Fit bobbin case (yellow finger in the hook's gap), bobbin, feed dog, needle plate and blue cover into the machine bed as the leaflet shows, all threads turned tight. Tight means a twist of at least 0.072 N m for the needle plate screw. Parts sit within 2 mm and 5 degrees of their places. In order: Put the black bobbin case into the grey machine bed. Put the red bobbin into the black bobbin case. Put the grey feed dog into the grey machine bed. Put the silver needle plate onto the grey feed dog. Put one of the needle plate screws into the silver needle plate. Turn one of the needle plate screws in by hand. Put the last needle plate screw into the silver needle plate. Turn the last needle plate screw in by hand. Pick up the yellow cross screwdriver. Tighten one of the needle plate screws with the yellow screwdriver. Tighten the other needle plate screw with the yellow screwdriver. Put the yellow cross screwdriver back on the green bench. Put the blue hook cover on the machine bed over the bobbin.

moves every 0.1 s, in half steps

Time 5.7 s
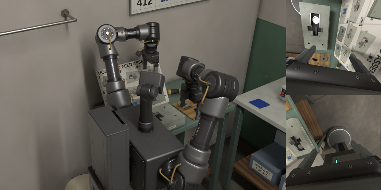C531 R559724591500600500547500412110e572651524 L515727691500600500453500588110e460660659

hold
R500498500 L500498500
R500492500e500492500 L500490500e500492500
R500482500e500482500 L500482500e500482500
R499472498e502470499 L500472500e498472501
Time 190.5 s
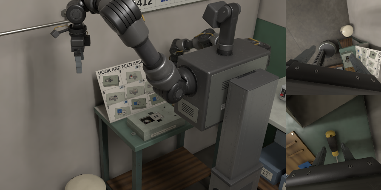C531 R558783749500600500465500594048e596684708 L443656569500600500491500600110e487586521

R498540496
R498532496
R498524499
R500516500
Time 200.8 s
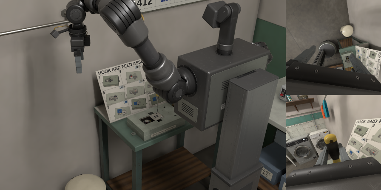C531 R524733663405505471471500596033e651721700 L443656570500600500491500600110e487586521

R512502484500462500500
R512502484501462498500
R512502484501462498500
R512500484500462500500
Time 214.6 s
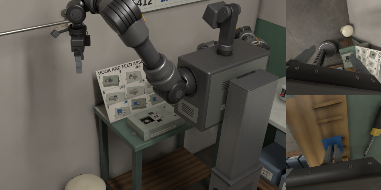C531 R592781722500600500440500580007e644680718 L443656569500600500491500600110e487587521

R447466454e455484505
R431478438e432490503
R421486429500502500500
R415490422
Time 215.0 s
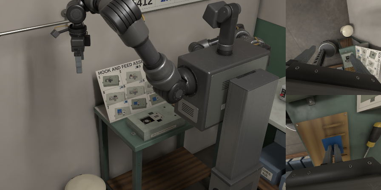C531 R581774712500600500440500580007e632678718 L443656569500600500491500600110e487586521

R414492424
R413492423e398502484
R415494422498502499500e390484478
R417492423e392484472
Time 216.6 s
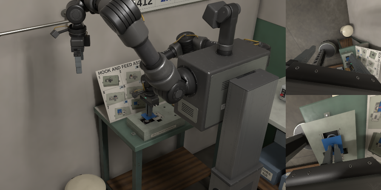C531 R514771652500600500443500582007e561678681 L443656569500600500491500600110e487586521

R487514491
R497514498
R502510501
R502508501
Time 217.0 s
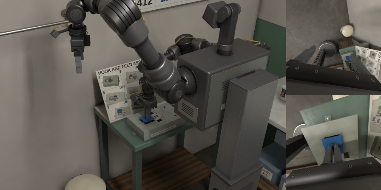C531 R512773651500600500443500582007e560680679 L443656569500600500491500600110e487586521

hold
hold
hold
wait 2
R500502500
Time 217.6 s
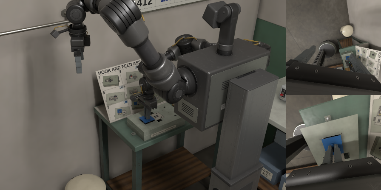C531 R512774651500600500443500582007e560680679 L443656569500600500491500600110e487586521

R500506500
R500510500
R500510500
R500508500
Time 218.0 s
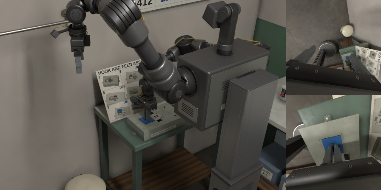C531 R512776651500600500443500582007e560681679 L443656569500600500491500600110e487586521

R502506501
R502506501
hold
hold
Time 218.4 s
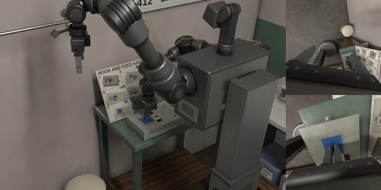C531 R512776651499600500443500582007e560682679 L443656569500600500491500600110e487586521

hold
R503504500
R504502498
R504502501
R503502502
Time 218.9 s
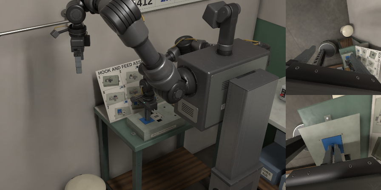C531 R513776651499600500443500582007e560682679 L443656569500600500491500600110e487587521

R502500504
R499498504
R498500503
R496500502
R497500500
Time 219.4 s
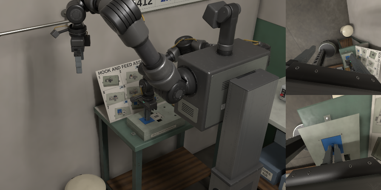C531 R512776651500600500443500582007e560682679 L443656569500600500491500600110e487586521

R497500498
R500500497
R501500496500500500500
R502500497
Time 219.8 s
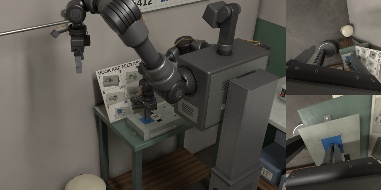C531 R512776651500600500443500582007e560682678 L443656569500600500491500600110e487586521

R504500498
R502502501
R499504502
hold
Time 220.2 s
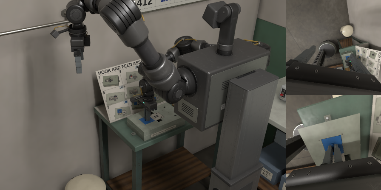C531 R512776651500600500443500582007e560682679 L443656569500600500491500600110e487586521

hold
hold
R500502500500500500511
hold
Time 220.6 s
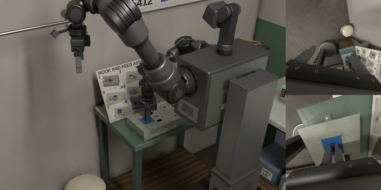C531 R512776651500600500443500582011e560682678 L443656569500600500491500600110e487586521

hold
hold
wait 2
R502492501
R502484501e498482503
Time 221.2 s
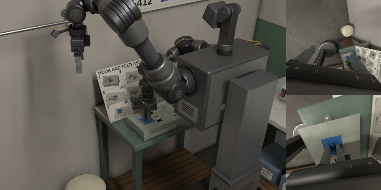C531 R512776651500600500443500582018e560682678 L443656569500600500491500600110e487586521

R502472501
R502460501500500500540
R509446504500500500540
R519438508500500500540e513446524
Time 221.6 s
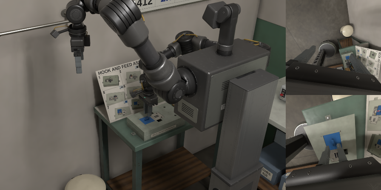C531 R514767652500600500443500582031e561676681 L443656569500600500491500600110e487587521

R531436512500500500540e519428528
R540434516500500500540e524418532
R542442517498500499528e526428529
R538452515498500499500e527450527
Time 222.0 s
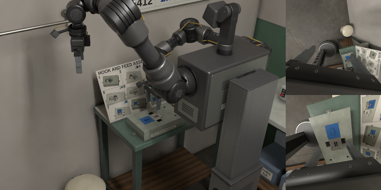C531 R521754655500600500443499582080e565661687 L443656569500600500491500600110e487586521

R529466511
R519478508
hold
hold
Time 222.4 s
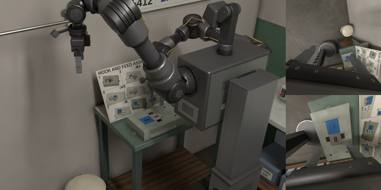C531 R524751656500600500443500582080e569657690 L443656569500600500491500600110e487586521

R501500498
hold
hold
hold
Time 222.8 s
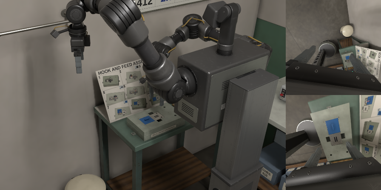C531 R524750656500600500443500582080e569657690 L443656569500600500491500600110e487586521

hold
hold
hold
hold
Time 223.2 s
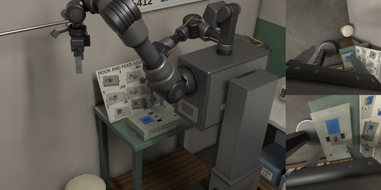C531 R524751656500600500443500582080e569657690 L443656569500600500491500600110e487586521

hold
hold
hold
hold
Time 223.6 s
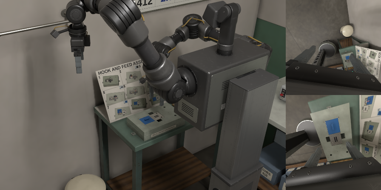C531 R524751656500600500443500582080e568657690 L443656569500600500491500600110e487586521

done
